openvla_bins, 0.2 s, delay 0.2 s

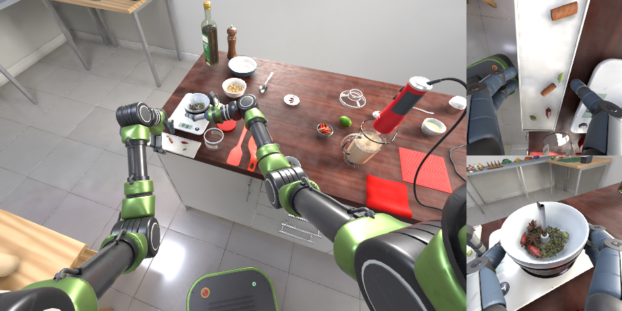R -147 -202 900, -71 -32 63, 65 -63 42, 99, tips 0 -57 145, 12 59 147, -12 58 146. L -267 -60 859, 2 51 86, 30 -82 48, 83, tips 0 50 145, 12 -49 147, -12 -50 147. Base. Head -9 56. Camera 696, 0 -55 -83

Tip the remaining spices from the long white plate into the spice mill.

128 128 128 128 128 128 170 128 128 128 128 128 128 128 128 128 128 128 128 128 128 128 168 128 128 128 128 128 128 128 128 128 128 128 128 128 128
